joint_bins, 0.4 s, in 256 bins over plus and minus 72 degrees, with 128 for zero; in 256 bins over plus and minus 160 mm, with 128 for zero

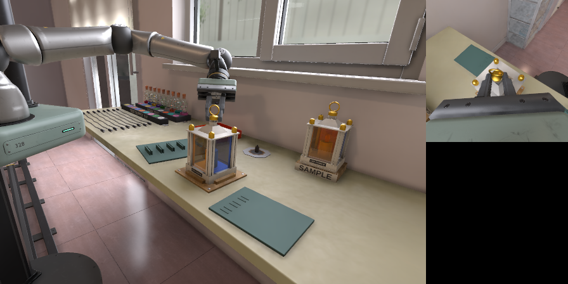R joints -75 80 -78 81 27 72 88, 563 194 913, 14 -75 -64, -98 -18 0, 23. Torso joints 498. Base. Camera 715 -400 1052, -23 91 -33, 96 26 5

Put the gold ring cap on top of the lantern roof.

129 128 129 128 128 128 128 85 128 128 128 128
